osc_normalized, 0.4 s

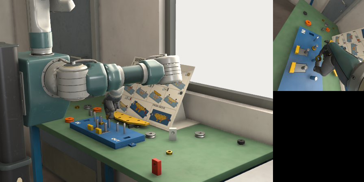R 461 161 69, 0 0 -100, 42 91 0, 10, tips 18 29 107, 18 63 108, 6 45 63, -10 42 56, -22 41 51. Base. Camera -621 -1182 602, 66 71 -23, 73 -68 -2

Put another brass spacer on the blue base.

[0.007, 0.000, -0.051, 0.004, 0.032, 0.000, 1.00, 0.000, 0.000, 0.000, 0.000, 0.000, 0.000, 0.000, 0.000, 0.000, 0.000, 0.000, 0.000, 0.000, 0.000, 0.000, 0.000, 0.000, 0.000]
